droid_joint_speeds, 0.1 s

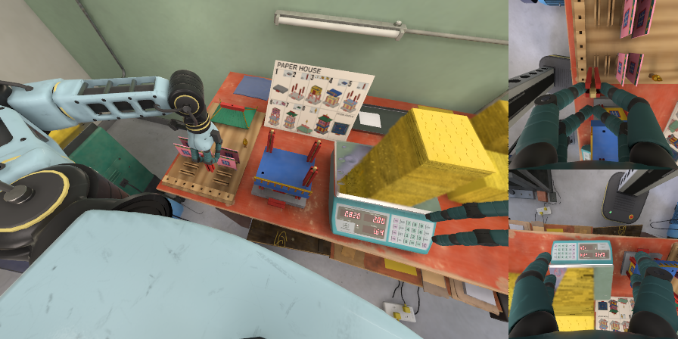R joints 149 82 -120 136 -64 105 133, 302 -281 1196, 0 0 -100, -21 98 0, 112, tips 19 -66 131, 19 66 131, -19 66 131, -19 -66 131. L joints 87 85 -92 138 -95 87 62, 327 280 1037, 0 1 -100, 99 15 0, 14, tips 19 15 131, 19 -16 131, -19 -7 129, -19 6 129. Torso joints 793. Base. Head 25 60. Camera 112 29 1476, 45 21 -87, 43 -91 0

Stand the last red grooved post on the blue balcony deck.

[0.32, -0.07, -0.24, -0.05, 0.10, 0.01, -0.01, 0.00, 0.000, 0.000, 0.000, 0.000, 0.000, 0.000, 0.000, 0.000, 0.000, 0.000, 0.000, 0.000, 0.52, -0.97, -0.14, -0.33, 0.38, 0.11, 0.64, 1.00, 0.000, 0.000, 0.000, 0.000, 0.000, 0.000, 0.000, 0.000, 0.000, 0.000, 0.000, 0.000, -0.029, 0.000, 0.000, 0.00, 0.00, 0.00]
